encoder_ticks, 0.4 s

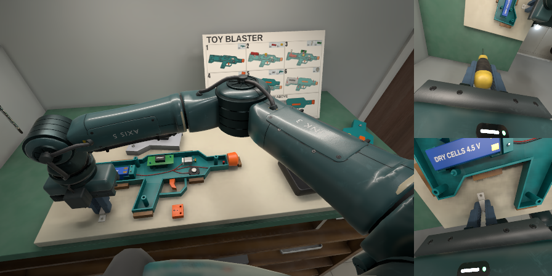R joints 84 -7 -94 79 -95 86 -82, 393 124 39, 0 0 -100, -21 -98 0, 11. L joints 110 28 -87 47 95 -111 -82, 585 277 300, 0 -1 -100, -98 21 -1, 29. Torso joints 345. Base. Head -19 43. Camera 107 -27 459, 69 -24 -68, -33 -95 0
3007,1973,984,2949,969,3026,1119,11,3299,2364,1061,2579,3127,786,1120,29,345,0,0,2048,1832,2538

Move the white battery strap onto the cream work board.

3009,1973,985,2950,970,3027,1120,23,3299,2364,1061,2579,3127,786,1119,0,345,0,0,2048,1832,2538
